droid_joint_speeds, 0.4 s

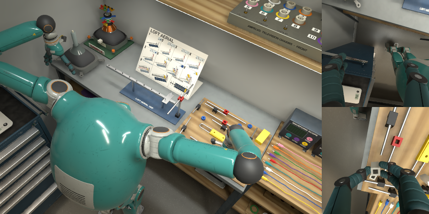R joints 70 122 -89 126 96 -54 12, 260 -490 83, 0 0 -100, 99 11 0, 15, tips 0 -17 144, 12 16 146, -12 16 146. L joints 94 130 -50 135 -50 100 -55, 215 377 333, 0 0 -100, 0 -100 0, 126, tips 0 75 145, 12 -74 147, -12 -74 147. Torso joints 464. Base. Camera -404 -403 1186, 58 23 -78, 43 -90 6

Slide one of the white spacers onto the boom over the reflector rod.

[0.07, -0.07, 0.16, 0.09, 0.01, -0.18, -0.30, 1.00, 0.000, 0.000, 0.000, 0.000, 0.000, 0.000, 0.000, 0.000, 0.000, 0.00, 0.00, 0.00, 0.00, 0.00, 0.00, 0.00, 0.00, 0.000, 0.000, 0.000, 0.000, 0.000, 0.000, 0.000, 0.000, 0.000, 0.000, 0.000, 0.000, 0.000]
